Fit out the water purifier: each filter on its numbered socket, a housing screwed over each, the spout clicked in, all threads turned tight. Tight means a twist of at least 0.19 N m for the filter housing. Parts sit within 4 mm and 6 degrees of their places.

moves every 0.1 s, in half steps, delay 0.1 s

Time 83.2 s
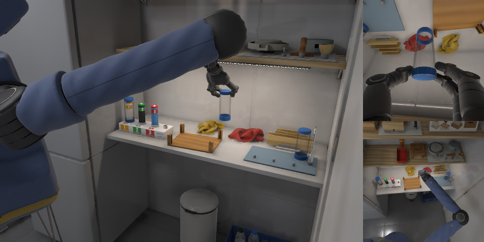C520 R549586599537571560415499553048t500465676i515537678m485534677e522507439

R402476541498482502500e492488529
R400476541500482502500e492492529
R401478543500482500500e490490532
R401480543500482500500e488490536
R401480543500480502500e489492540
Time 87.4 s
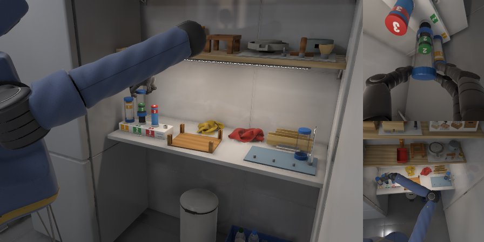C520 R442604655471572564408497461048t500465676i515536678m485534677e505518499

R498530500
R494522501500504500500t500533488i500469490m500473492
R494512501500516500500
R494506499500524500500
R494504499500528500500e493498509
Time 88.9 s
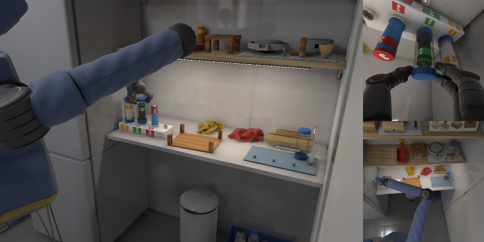C520 R442613655510572569402496518048t500465676i515536678m485534677e494517512

hold
hold
Rt500525493i500477494m500480495
R496498501t500509498i500492498m500493498
Rt500499500i500501500m500501500
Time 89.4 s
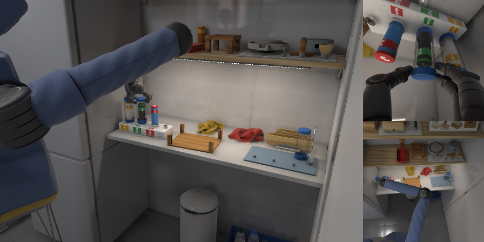C520 R442613654514572568403497524049t500464676i515536678m485534678e493516513

R496498501502496500500t500498500i500502500m500502500
R498498500504488499500t500497500i500503500m500503500
R500500498508476499500t500497500i500504500m500504500e536518465
R499500496514460498500t500496500i500504500m500505500
R501500494518446498500t500496500i500502500
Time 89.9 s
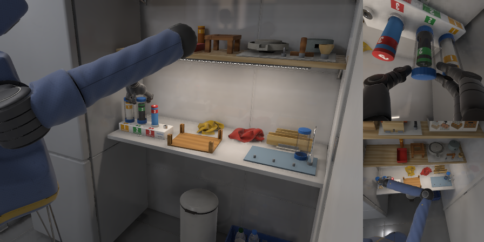C520 R441613655503567574400497506058t500459676i515541678m485539678e500519506

R505500495520440501500e573560422
R505500495523438503500
R507500493521440503500
R511500491517442504500
R515498490511444505500e518536482
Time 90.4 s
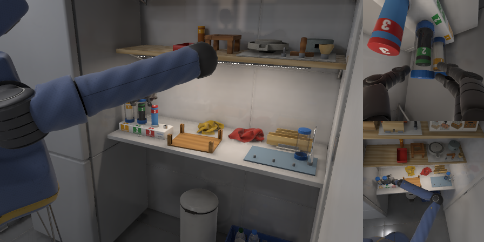C520 R443613653461554574412500453062t500457676i515542678m485541678e514533490

R519498491504444503500
R524498495502446502500
R524498497500448500500
R520498499500456500500
R514496500500468500500
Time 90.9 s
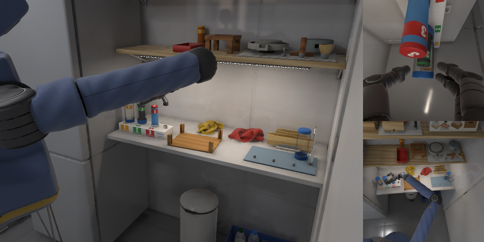C520 R449613651430552549443500418062t500456676i515542678m485541678e512535496

R504496499500484500500
hold
hold
R498498500500500500500
hold
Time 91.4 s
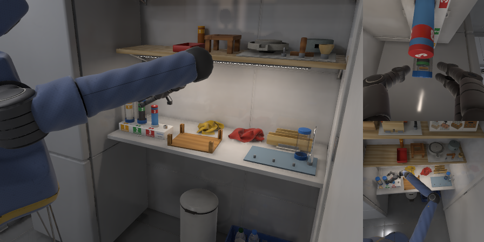C520 R450613650427552544449500414062t500456676i515542678m485541678e510536498

R499500504
R504502516
R507502525
R489500524
R466498518
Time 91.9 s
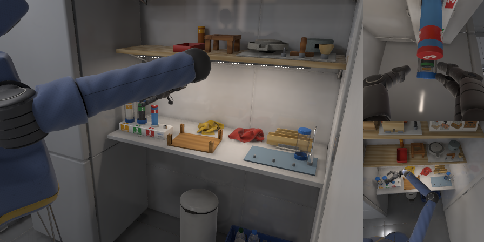C520 R449613655426552543449500414065t500456676i515542678m485546678e508537502

R454498520
R455500526
R460500531m500494500
R463498529i500494500e478504531
R461498495i500492500m500499500
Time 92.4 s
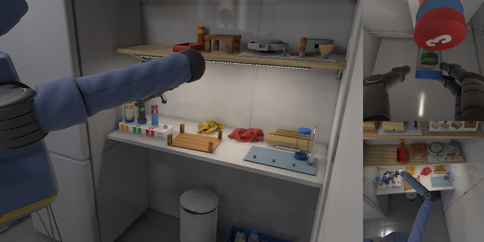C520 R439614661426552543449500414064t500456676i515546678m485541678e503538509

R466496456i500493500m500501500
R496496456i500498500
R529496478i500501500
R541500487t500503500
R540500481t500504500
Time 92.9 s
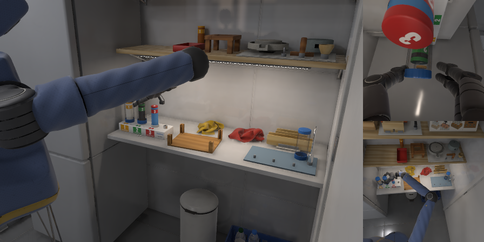C520 R441614654427552544449500414066t500453677i515541678m485541678e508536502

R532500468t500505500
R528498464t500506500
R530498500
R530498545
R498500547t500501500
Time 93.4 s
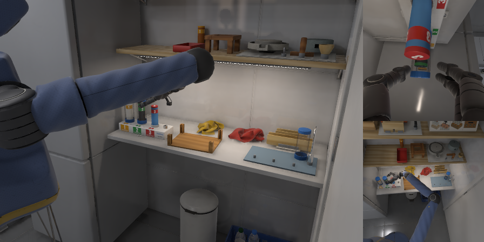C520 R451614652426552544449500414060t500459677i515542678m485542678e509537500

R465500527t500498500
R456498520e483504526
R455500524m500494500e480500529
R460500531m500494500e476508535
R464500531i500494500
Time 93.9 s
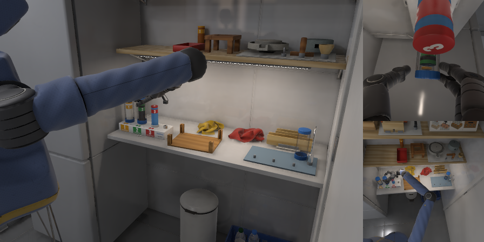C520 R441614659426552543449500414065t500457677i515548678m485542678e504537508

R461500495i500492500m500499500
R464498456i500492500m500501500
R496494456i500498500
R529496478i500501500
R541500487
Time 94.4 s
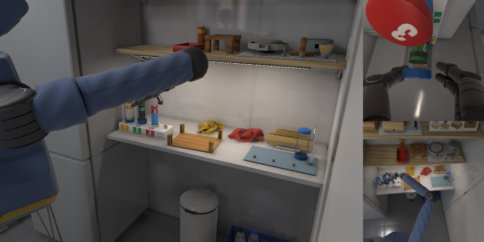C520 R439614654427552544449500414065t500454677i515540678m485541678e507536503

R540500481t500504499
R532498468
R528498464t500505499
R529498502
R528498545t500505500
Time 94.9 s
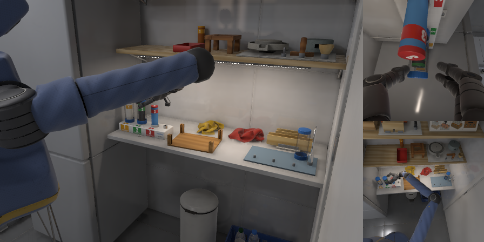C520 R449614649427551544449500414062t500457676i515542678m485541678e511536498

R500502546t500501500
R467502526t500499500
R456498518t500498500
R455498524m500494500e478502533
R460498533m500494500
